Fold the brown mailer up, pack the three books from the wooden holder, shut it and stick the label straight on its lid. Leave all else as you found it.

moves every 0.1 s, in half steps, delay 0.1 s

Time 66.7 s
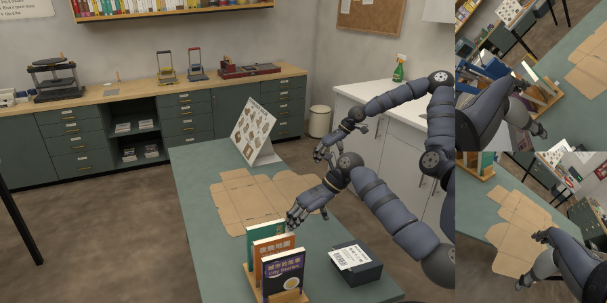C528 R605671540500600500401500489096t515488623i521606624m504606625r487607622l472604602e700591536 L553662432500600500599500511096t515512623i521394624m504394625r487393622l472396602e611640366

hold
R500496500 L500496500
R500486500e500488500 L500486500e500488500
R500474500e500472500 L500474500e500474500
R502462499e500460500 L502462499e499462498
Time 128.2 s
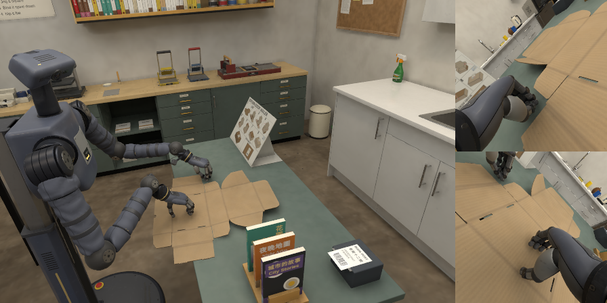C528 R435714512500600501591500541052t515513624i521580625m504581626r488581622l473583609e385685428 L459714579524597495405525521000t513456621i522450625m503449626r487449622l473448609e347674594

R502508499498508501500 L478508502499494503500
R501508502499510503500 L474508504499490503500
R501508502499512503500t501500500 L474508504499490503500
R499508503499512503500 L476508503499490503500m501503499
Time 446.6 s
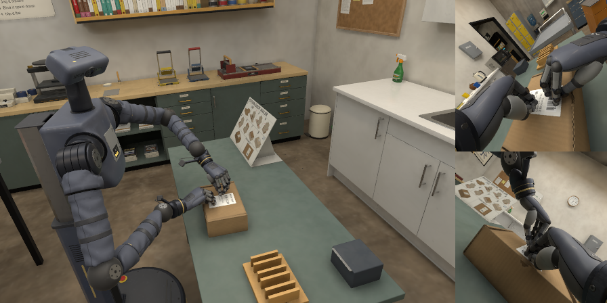C528 R469696507559569542556428541000t512550621i522550626m503554627r487549622l472549609e402674401 L480692515523594474438534571000t513455622i521449626m504449626r487449621l473447609e415639612

L508524505t503500501i500503499m500502499
L523514507t502500500m500503499
L535514507t502498500i499505498
L537514508
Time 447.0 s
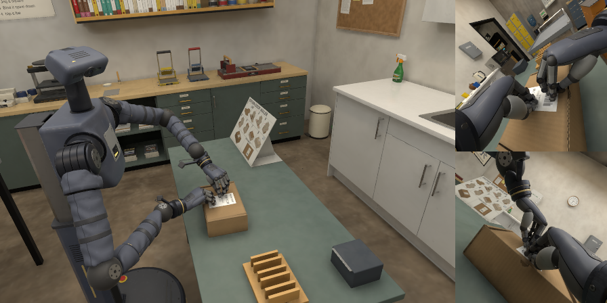C528 R469696507559569542556428541000t512550621i522550626m503554627r487549622l472549609e402674401 L481694516523594474439535571000t514454622i522448626m504449626r487449621l473447609e414640612

L536514509
L537514511
L537514511
L534510510
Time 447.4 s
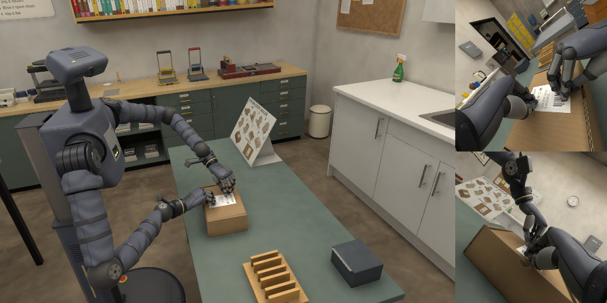C528 R469696507559569542556428541000t512550621i522550626m503554627r487549622l472549609e402674401 L487694517523594474439535571000t514454622i521448626m504449626r487449621l473447609e418636611

L524496509
L513484506
R500518500 L505482501
hold
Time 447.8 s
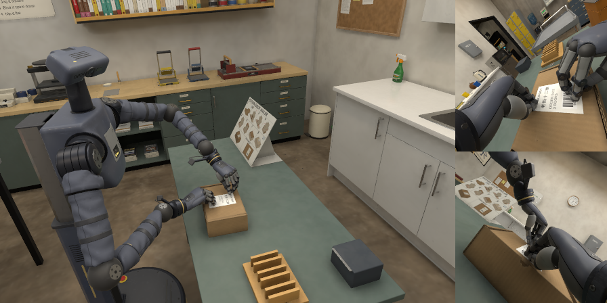C528 R469696507559569542556428541000t512550621i522550626m503554627r487549622l472549609e402674401 L491692518522594474438534571000t513455623i521448626m504449626r487449621l473447609e421632610

hold
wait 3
L504502500t502501501i500504499
L505502501
Lt502501500i500503499m500502499
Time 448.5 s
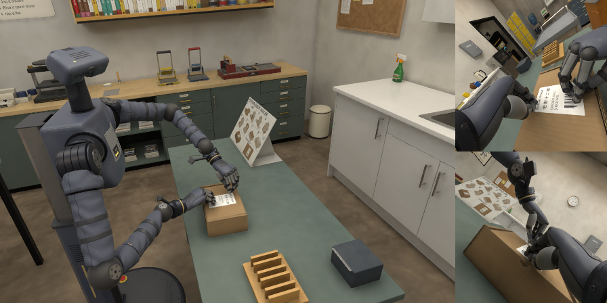C528 R469696507559569542556428541000t512550621i522550626m503554627r487549622l472549609e402674401 L491691518522594474438534571000t513455623i521449626m504449626r487449621l473447609e421631610

L503502501t502501500i500502499
hold
Lt502500500i500502499m501502499
R500508500 L500486507i500501500m501501499r500499501l500499500
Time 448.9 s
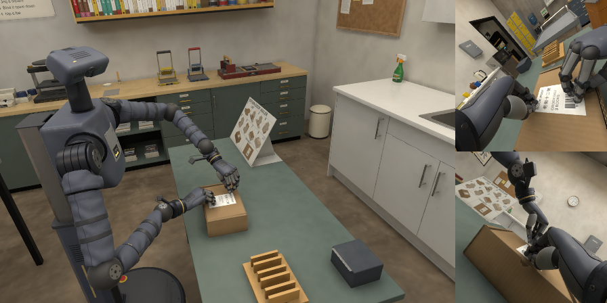C528 R469696507559569542556428541000t512550621i522550626m503554627r487549622l472549609e402674401 L491691518523594474438534571000t513456623i522449626m503449626r487449621l473447609e421631610

R500492500 L494458517t501504500i500497500m500498499r500496501l500496500
R500474500 L489444532501494502500t501510501i501492500m500493500r500492500l500494500
R500458500i499497499m501496498r500503500l500504500e524488490 L480450545501488502500t501515501i500489500m500489500r500491500l500490500
R497448488t503499500i499499499m501497498r500504500e524478478 L473462556502482503500t501508501i499493499m500493500l500494500
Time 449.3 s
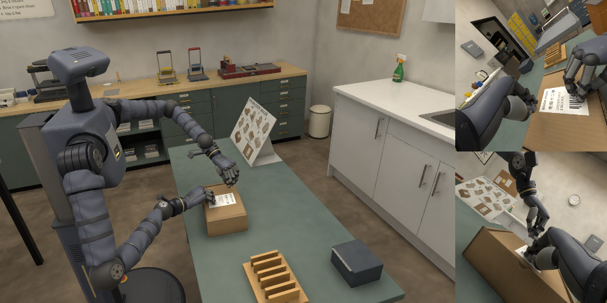C528 R469694507558570542557429541000t512547622i522549625m503552626r488547621l472549609e403674400 L490684522522594475437534570000t514460623i522447627m504447625r487445622l473443609e419627614

R495444468t503494501i500504500m500502499r500508500l499506500 L473474563502478503500t500511501i499487500m500488500r500491500l500488500
R499450447500502500500t503489502i500508501m500505499r500508500l500506500 L475480567502478503500t500505501i500494500m500494500l500493500
R505460434500506500500t503480503i500515501m500511500r500511500l500513500 L474482565503476505500t500511500i500488500m500488500r500491500l500487500e449488535
R509470429500508500500t502488502i499508500m501507500l500507500 L474480565503476505500t501504500i500496500m500496500l500496500e450484533
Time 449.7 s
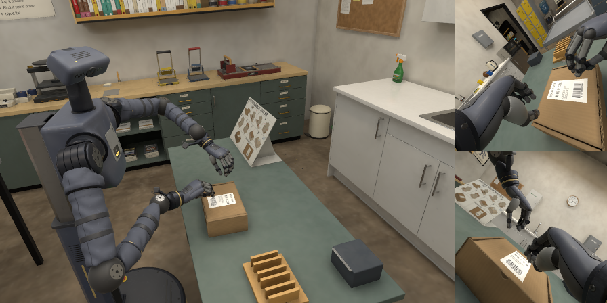C528 R469682501558570541557429541000t513544622i522553625m503555626r488554621l472555609e406667393 L484677535524595480427531560025t514473625i521433626m504433625r487435622l473431609e407626623

R512476427500508500500t500487501i499512500m500512500r500512500l500508500 L474480565505476504500t501510500i499490500m500490500r500489500l500490500e449484531
R514480426500510500500t500496500i500504499m500504499r500506500l500505500 L474482565505476504500t500503500i500497500m500497500r500495500l500497500e449482528
R516482425500510500500t500489500i500511500m500511500r500510500l500513500 L474482565503476505500t500511500i500490500m500490500r500489500l500490500
R515482423500510500500t500496500i500504500m500504500r500504500l500507500 L480486552502482503500t500510500i500490500m500490500r500490500
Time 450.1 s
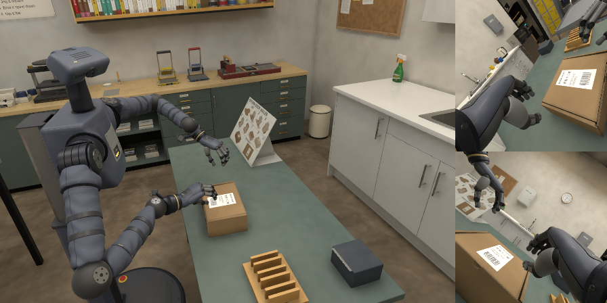C528 R471677485560571538560429537024t515527624i521567626m504567625r488567621l472566609e403656381 L479673550524596487416528546042t515482625i521424626m504424626r487424622l473421610e396623630

R513482425500510500500t500489500i500511500m500511500r500511500l500511500e488430453 L489494525
R516482425500510500500t500495500i500504500m500504500r500505500l500504500e491426459 Ll500496500
R517484424500510500500t500488500i500511500m500511500r500511500l500511500e492422463
R512488442500508500500t500490500i500509500m500509500r500510500l500510500e493436474
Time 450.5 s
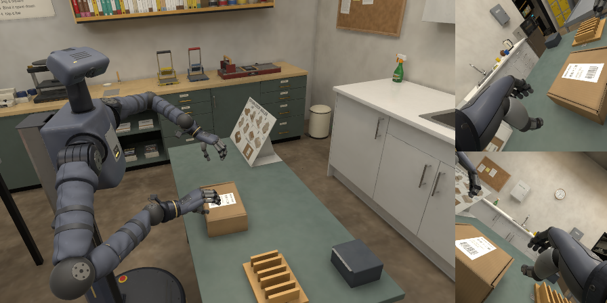C528 R475673469562571533562429533043t515518624i521576626m504576625r487577621l472578610e400641371 L476671557524597489412526540062t515491625i521414626m504415626r487415622l473413610e390621632

R505494474r500508500 Ll500499500
R501498495 Ll500501500
hold
hold
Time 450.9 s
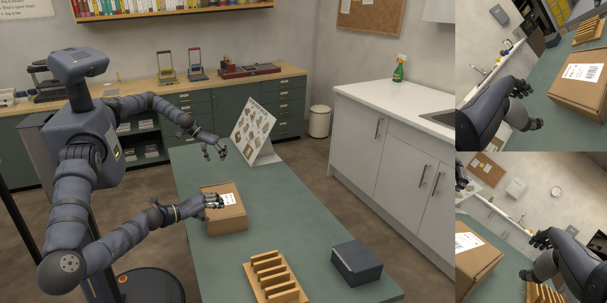C528 R476671461564571531564429531061t515509624i521585626m504585625r487586621l472589609e400632367 L476671556524597489412526540062t515492625i521414626m504414626r487414622l473412610e391621632

Ll500500499
Ll500500499
R496498500 L498498501l499495499
hold
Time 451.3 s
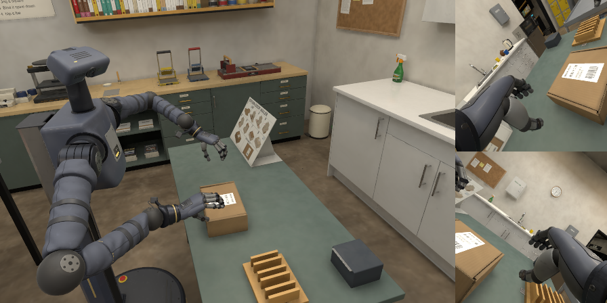C528 R477671461564571531564429531062t515508624i521585626m504585625r487586621l472588610e400632367 L476671556524597489412526540062t515492625i521414626m504414626r487414622l474418611e391621632

L500498500
hold
L499500498
hold
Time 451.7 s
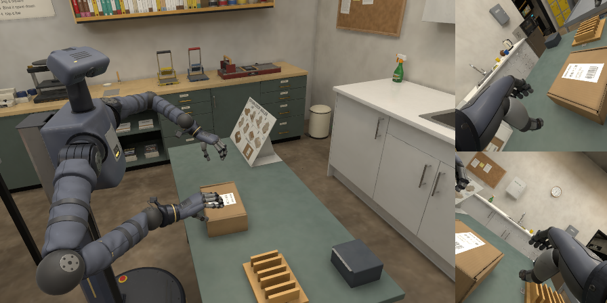C528 R476671461564571531564429531062t515508624i521585626m504585625r487586621l472588610e400632367 L476671557524597489412526540062t515492625i521414626m504414626r487414622l473412610e390620632

hold
hold
hold
hold
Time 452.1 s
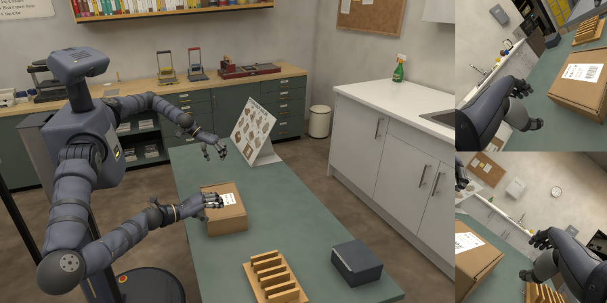C528 R476671461564571531564429531062t515508624i521585626m504585625r487586621l472588610e400632367 L476671556524597489412526540062t515492625i521414626m504414626r487414622l473412610e390621632

hold
hold
hold
hold
